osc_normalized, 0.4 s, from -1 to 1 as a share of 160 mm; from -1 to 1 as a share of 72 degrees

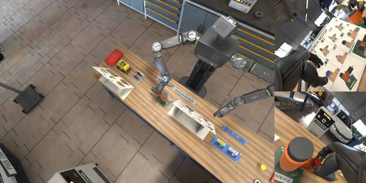R 534 -188 149, 0 0 -100, 99 -17 0, 20, tips 13 23 104, 20 55 106, 5 55 105, -8 34 55, -18 33 50. L 413 341 217, 34 0 -94, -87 38 -31, 34, tips 12 -16 104, 20 -62 106, 6 -62 105, -9 -34 55, -18 -33 50. Base. Camera 967 95 1548, -20 -31 -93, -65 75 -12

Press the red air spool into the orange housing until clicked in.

[0.000, 0.000, 0.000, 0.000, 0.000, 0.000, 0.94, 0.003, 0.024, -0.007, -0.002, -0.024, -0.002, 0.000, -0.017, -0.006, 0.000, 0.000, 0.000, 0.000, 0.000, 0.000, 0.000, 0.000, 0.000, 0.000, 0.000, 0.000, 0.16, 0.000, 0.000, 0.000, 0.000, 0.000, 0.000, 0.000, 0.000, 0.000, 0.000, 0.000, 0.000, 0.000, 0.000, 0.000, 0.000, 0.000, 0.000]
